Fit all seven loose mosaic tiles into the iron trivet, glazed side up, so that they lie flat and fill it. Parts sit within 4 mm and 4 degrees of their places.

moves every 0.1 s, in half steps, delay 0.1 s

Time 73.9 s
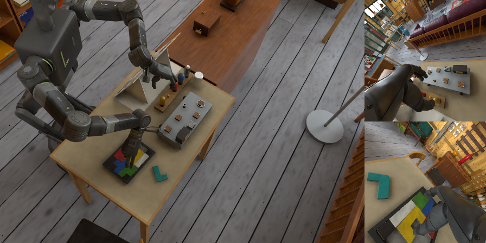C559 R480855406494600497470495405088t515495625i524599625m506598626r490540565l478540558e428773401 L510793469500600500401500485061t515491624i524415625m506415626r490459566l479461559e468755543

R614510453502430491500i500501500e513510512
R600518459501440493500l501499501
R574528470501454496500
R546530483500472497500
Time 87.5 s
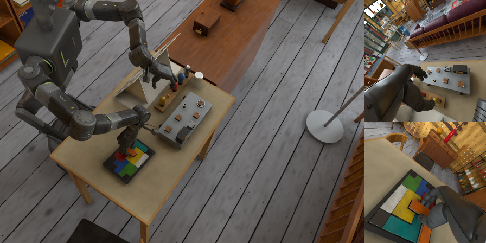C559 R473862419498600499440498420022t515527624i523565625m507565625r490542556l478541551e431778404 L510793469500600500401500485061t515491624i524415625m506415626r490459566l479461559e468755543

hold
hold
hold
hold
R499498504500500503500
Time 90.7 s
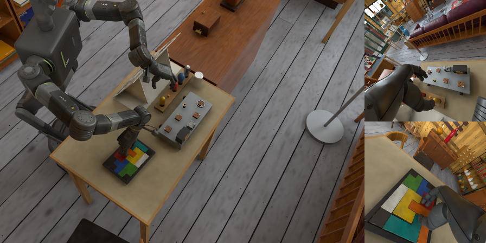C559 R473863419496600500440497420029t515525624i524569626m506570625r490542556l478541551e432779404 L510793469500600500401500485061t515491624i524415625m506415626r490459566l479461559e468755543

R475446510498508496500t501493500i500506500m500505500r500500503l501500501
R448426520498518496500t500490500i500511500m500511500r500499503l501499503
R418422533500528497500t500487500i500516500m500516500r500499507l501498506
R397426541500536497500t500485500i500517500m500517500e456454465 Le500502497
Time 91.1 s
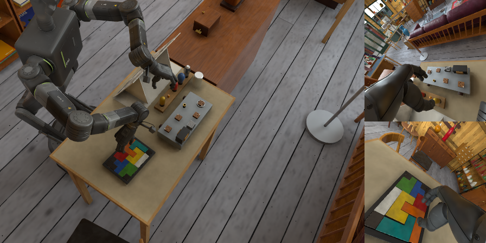C559 R469854420498600499436498423044t515516624i524575626m506575625r490541558l478541552e428774401 L511793469500600500401500485061t515491624i524415625m506415626r490459566l479461559e468755543

R383440544500542497500t500483500i500517500m500517500r500500503l500500503e455452469
R382450546500542500500t501484500i500513500m500517500r500500502l500500502e454456471
R391456544500540500500t500486498i500513498m500514499r500500502
R405460538501534501500l500500502
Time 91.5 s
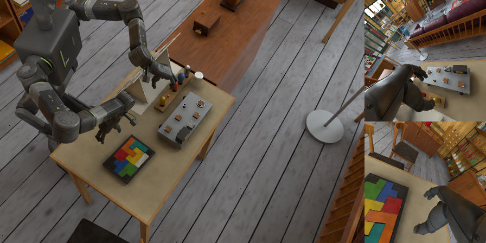C559 R448842428501600500419501442087t515496625i524597626m507598626r490541563l478539557e419765395 L510792469500600500401500485061t515491624i524415625m506415626r490459566l479461559e468754543

R432458527501526501500t500496499i500505499m500504500r500500502
R454462517501516501500l501500501
R478470509500508503500
R492482506
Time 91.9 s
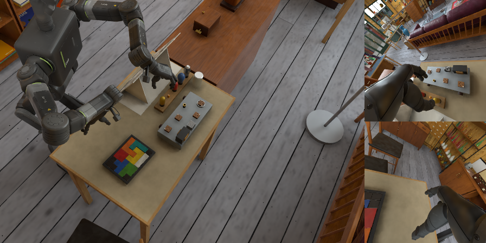C559 R434835433501600500410501457096t515487623i524606624m507607625r490541566l478539559e412763391 L510793469500600500401500485061t515491624i524415625m506415626r490459566l479461559e468755543

hold
hold
hold
hold
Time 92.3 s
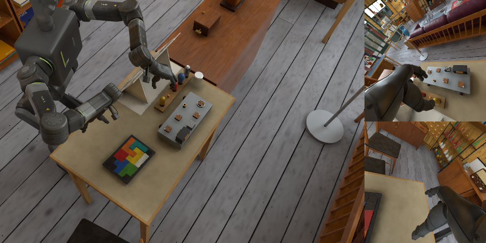C559 R433833434500600500409500458096t515488623i524606624m507607625r490541566l479539560e412762390 L510793469500600500401500485061t515491624i524415625m506415626r490459566l479461559e468755543

hold
hold
hold
hold
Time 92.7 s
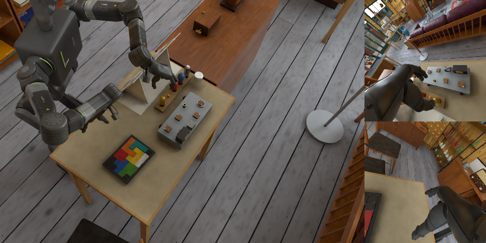C559 R433833434500600500409500458096t515488623i524606624m507607625r490541566l479539560e412762390 L510793469500600500401500485061t515491624i524415625m506415626r490459566l479461559e468755543

hold
hold
hold
hold
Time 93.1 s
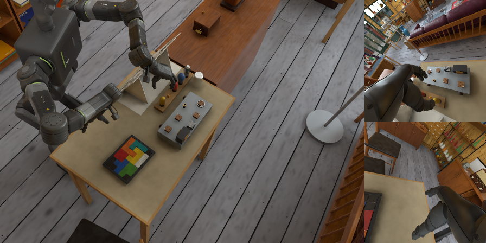C559 R433833434500600500409500458096t515488623i524606624m507607625r490541566l479539560e412762390 L510793469500600500401500485061t515491624i524415625m506415626r490459566l479461559e468755543

done
